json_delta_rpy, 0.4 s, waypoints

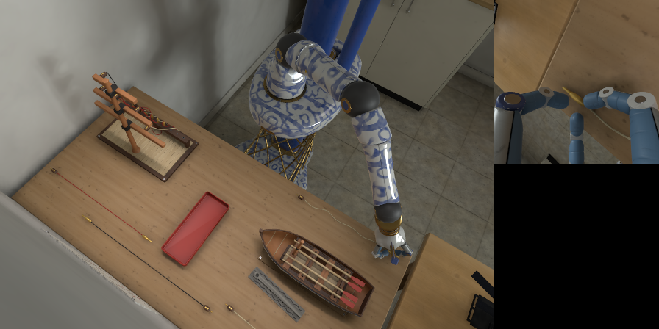R 343 607 17, -1 44 -90, -1 -90 -44, 22, tips 0 -19 132, 16 9 132, -16 10 132. Base. Camera 884 313 1152, -42 -22 -88, -55 83 6

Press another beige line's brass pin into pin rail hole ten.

{"arm": {"position": {"x": -0.7, "y": 6.8, "z": -17.2}, "rotation": {"roll": 0.2, "pitch": -0.1, "yaw": -0.1}, "thumb": {"thumb_x": 0.0, "thumb_y": 0.2, "thumb_z": -0.1}, "index": {"index_x": 0.7, "index_y": 0.4, "index_z": -0.1}, "middle": {"middle_x": -0.2, "middle_y": 0.2, "middle_z": 0.2}}, "base": {"forward": 0.0, "left": 0.1, "turn_left": 0.0}}
